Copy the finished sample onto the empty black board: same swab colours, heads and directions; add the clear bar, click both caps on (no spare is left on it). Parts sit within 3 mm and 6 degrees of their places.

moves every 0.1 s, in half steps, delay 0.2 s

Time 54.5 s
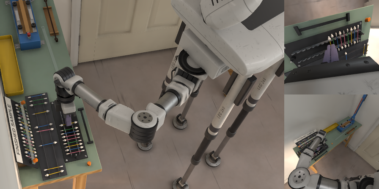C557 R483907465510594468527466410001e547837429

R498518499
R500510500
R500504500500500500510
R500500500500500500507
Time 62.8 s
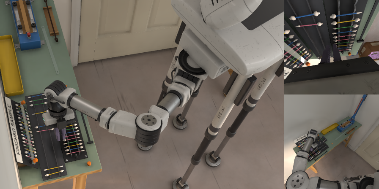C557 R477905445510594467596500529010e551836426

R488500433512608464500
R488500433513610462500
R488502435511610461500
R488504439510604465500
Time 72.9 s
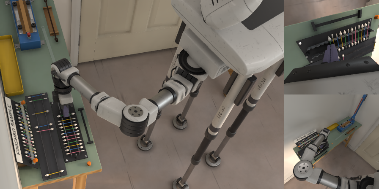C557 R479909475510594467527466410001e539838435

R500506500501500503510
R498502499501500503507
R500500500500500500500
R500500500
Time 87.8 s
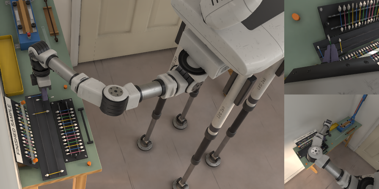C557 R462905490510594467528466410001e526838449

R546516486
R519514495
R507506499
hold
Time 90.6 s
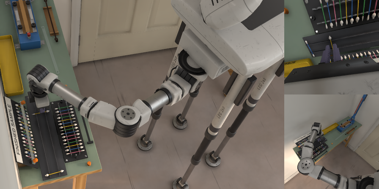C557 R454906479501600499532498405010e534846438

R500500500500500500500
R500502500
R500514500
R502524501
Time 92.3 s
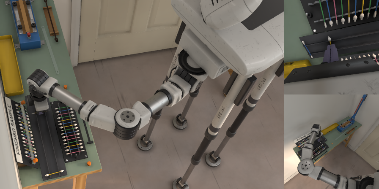C557 R453910479500600500532500405001e534848437

R518478509501404498500
R525480512501390498500
R528488516499386497500
R530496516498386499500
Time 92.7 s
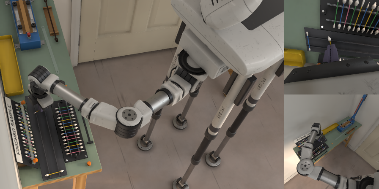C557 R455905480500600500569500428001e535845437

R532498517500386500500e515488489
R534500518500386500500
R532500517500386500500
R532500517500386500500
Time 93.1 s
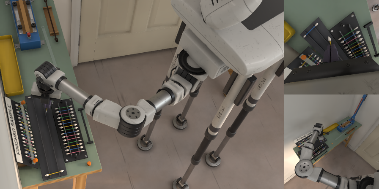C557 R461904483500600499600500500001e538841435

R532500517500386500500
R532502517500386500500
R532502517500386500500
R530508516500386500500
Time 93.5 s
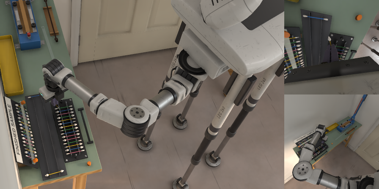C557 R469904487500600499562501579001e541836434

R527512513500390500500
R516516509500414500500
R507512505500444500500
R503508503500472500500
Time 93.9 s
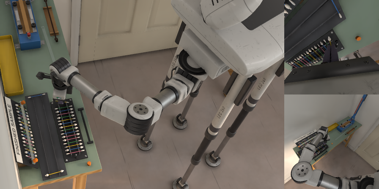C557 R475906490501600499489501599001e543831434

R502504501
hold
hold
R498506499
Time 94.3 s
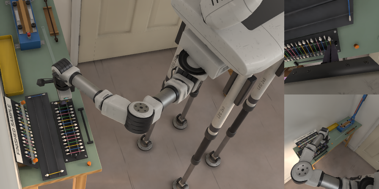C557 R475907490501600499471501596001e543831434

R498514499
R500518500
R500516500
R500510500
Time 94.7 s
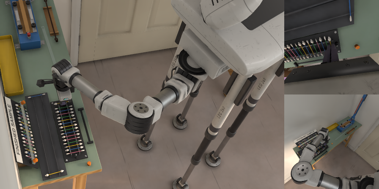C557 R475908490501600499471501596001e543832434

R500504500500500500510
R500502500500500500506
R500498500
R500488500
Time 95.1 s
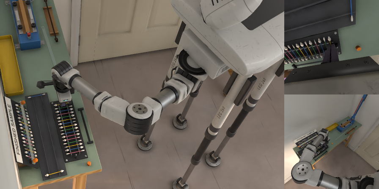C557 R475911490501600499471501596001e542833434

R500474500500502500500
R500466506500510500500
R496466516500524500521
R488470547500544500500
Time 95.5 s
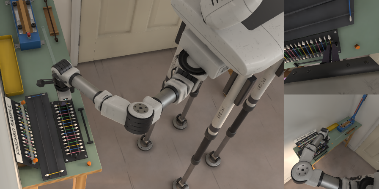C557 R475906490501600499474501596004e543831434

R480476576501562498500
R476486598501572498500
R476496602500576500500
R476500602500576500500
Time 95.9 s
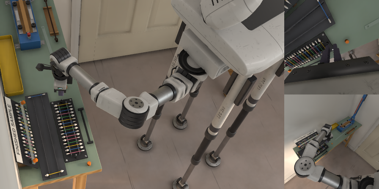C557 R472902501501600499506501600020e538831438

R474498602500574500500
R473500604502574501500
R476502602502574501500
R476512598500574500500
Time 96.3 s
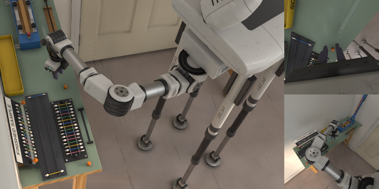C557 R467901522501600499556500583025e526834452

R477524590500570500500
R484534560502556501500
R492532529502536501500
R498520506502518501500
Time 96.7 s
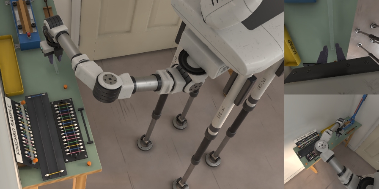C557 R462906543501600499591499541025e515841470

R499508502500506500500
hold
R500500500
R501502498
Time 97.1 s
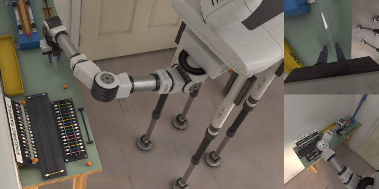C557 R462908544501600499594499533025e514842471

R500518500
R499534502
R499536502
R499524502
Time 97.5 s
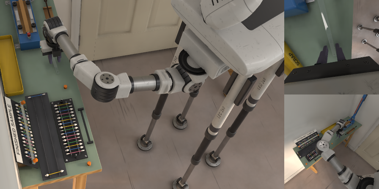C557 R462912544501600499594500534025e514844471

R502512501
hold
hold
R500500500500502500475
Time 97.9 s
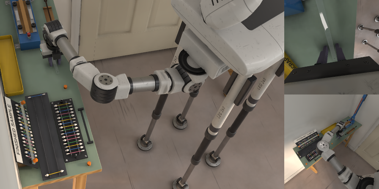C557 R462915544501600499594499534025e513846471

hold
hold
hold
hold
hold
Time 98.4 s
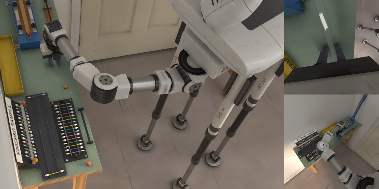C557 R462915544501600499594499533014e513846471

R500496500
R500482500
R500466500
R501458498
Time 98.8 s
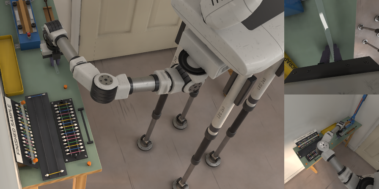C557 R462914544501600499594499533013e513846471

R502458490
R509456463
R518458434
R526470409
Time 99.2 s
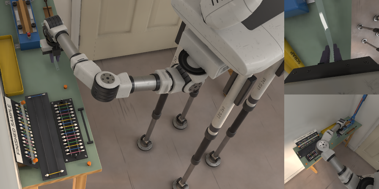C557 R462906542501600499594500533013e514842470

R529488395500502500500
R532500390
R532502390
R532500390
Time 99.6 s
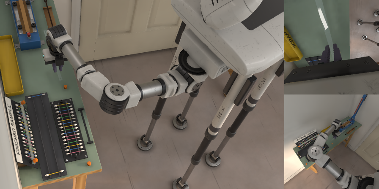C557 R468901524500600499595500532013e522838456

R530500389500502500500
R530500389
R529500391
R531500392501502498500
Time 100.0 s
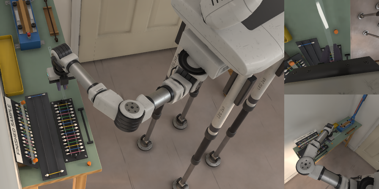C557 R474901501500600499595500531013e535837439

R531500392
R532500390
R530500389
R529502391498502499500
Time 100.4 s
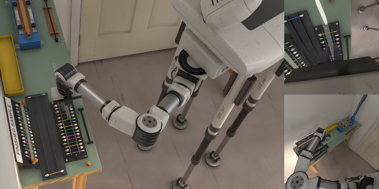C557 R481901476501600500595499530013e554838424

R529502391
R531504392
R529510397500500500500
R520520428
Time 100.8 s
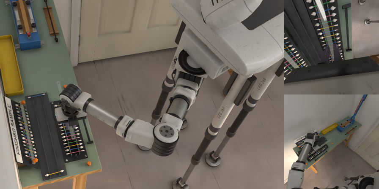C557 R487902453501600500596499529013e569839417

R509526461
R503520488
hold
hold
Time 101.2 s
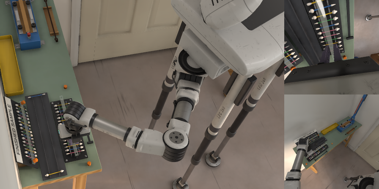C557 R489906443501600500596499529013e575841415

hold
R499502502501502503500
R499506502
R501510503
R499512502
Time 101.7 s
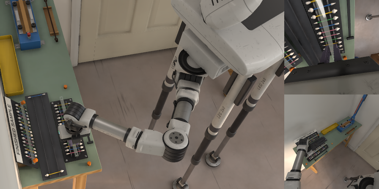C557 R489906443500600500596500528013e575842414

R500514500
R500516500
hold
hold
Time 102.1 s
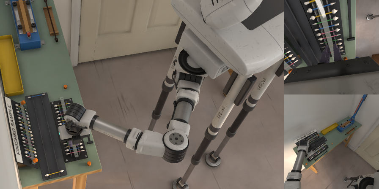C557 R489908443500600500596500528013e575843414

R500500500
hold
R500500500500500500510
R500500500500500500507
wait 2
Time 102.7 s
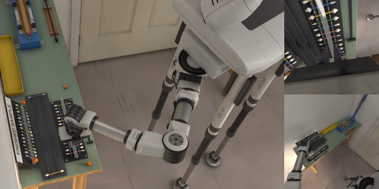C557 R489910443500600500596500529013e575844414

R500498500
R500486500
R501472498
R504466495500502500500
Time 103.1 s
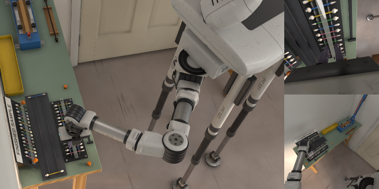C557 R489910443500600500596500528020e575844414

R514468486500504500510
R537474463500504500500
R557486439500506500500
R569504426500506500500
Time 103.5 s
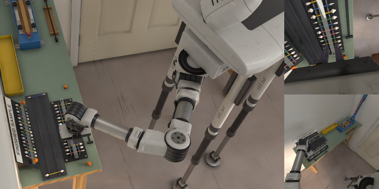C557 R491903441500600500596500527020e579840414

R564522431500506500500
R545532453500506500500
R522532477
R507522492
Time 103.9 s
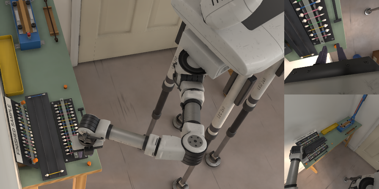C557 R503904429499600500597501524030e592841412

hold
hold
hold
R498512499
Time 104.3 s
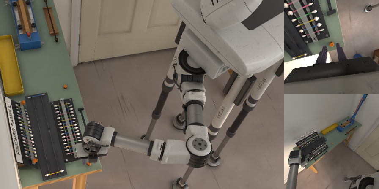C557 R506908426499600500598501522030e595844411

R498524499
R500530500
R502526501
R502516501
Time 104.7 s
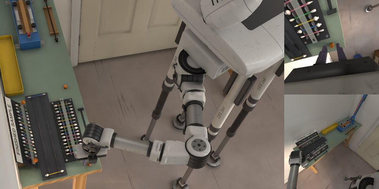C557 R506912426499600500598501522030e595845411

hold
hold
R500500500500500500470
hold
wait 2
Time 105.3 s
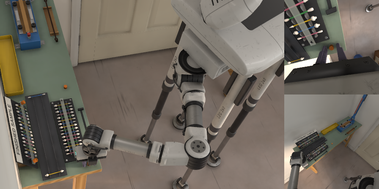C557 R506914426499600500598501522030e595846411

hold
hold
R500496500
R498482499
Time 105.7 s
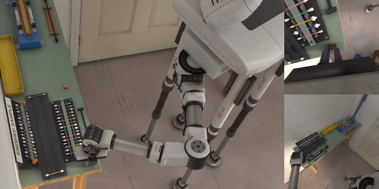C557 R506914426499600500598501522014e595846411

R496462500
R484438508
R467428517
R443454529
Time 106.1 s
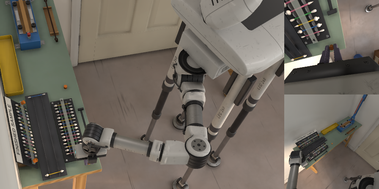C557 R505907426499600500598501522014e594843411

R431490532e423504508
R449508525
R479506509
hold
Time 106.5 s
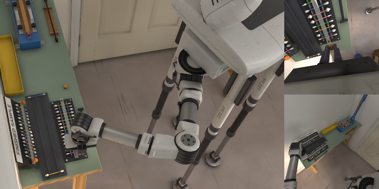C557 R493902432500600500598500522014e582841413

hold
R500512500
R499522502
R499524502
